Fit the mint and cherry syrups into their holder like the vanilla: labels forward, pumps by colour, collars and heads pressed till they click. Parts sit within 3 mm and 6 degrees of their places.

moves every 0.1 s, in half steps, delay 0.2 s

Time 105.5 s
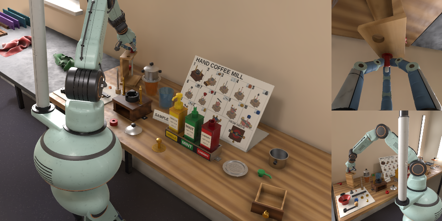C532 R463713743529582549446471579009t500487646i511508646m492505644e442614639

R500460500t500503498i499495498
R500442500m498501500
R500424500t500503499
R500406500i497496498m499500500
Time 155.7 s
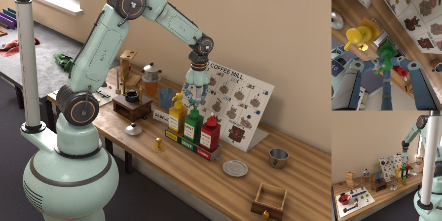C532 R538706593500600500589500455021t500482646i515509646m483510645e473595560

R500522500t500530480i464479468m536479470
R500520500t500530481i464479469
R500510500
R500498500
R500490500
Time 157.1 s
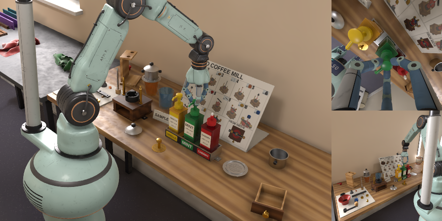C532 R538704593500600500589500455021t500482645i515509645m483510645e472595560

Rt500499500i501500500m499500500
R500500500t500497500i502501500m498502500
Rt500496499i504502499m497503499
Rt500491500i509505500m493504500
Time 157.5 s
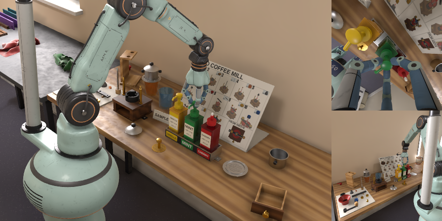C532 R538706593500600500589500455024t500480646i517510646m482511646e473595560

Ri509505500m493504500
Ri506504501m495502501
hold
R500496500
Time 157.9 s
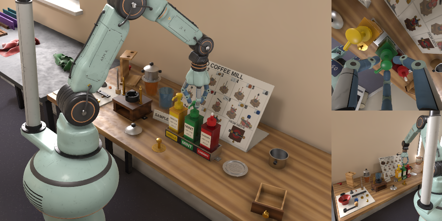C532 R538706593500600500589500455041t500472646i524514646m475515646e473595560

R500482500
R500466500501498497500
R497454502503494493500
R493452507506490488500
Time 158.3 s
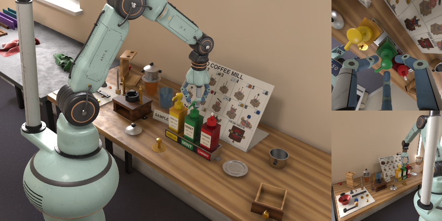C532 R538704593500600500589500455043t500471646i526515647m474515646e472595559

R490456514511488480500
R488466518515486475500
R486474519515486473500
R486480522515484473500
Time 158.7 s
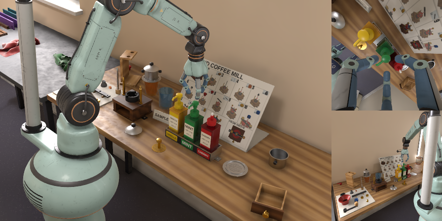C532 R537693595511599507592492462044t500471646i526515647m474515646e461589554

R485484525515482473500
R484484530513480474500
R482486537511478478500
R478488542510476479500
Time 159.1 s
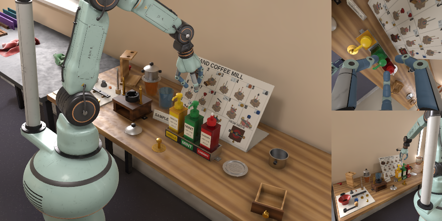C532 R534689601530593520593476472044t500471646i526515647m474515646e450585549

R477492545508474480500
R477494548505474482500
R477496548504480485500
R477498545504484488500
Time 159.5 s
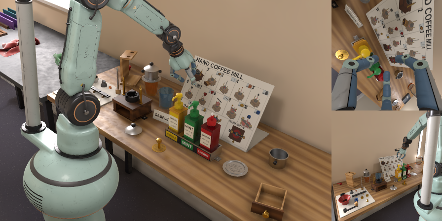C532 R529686611539586532592463488044t500471646i526515647m474515646e446584548

R482500537502488492500
R486500529499492496500
R493500517
hold
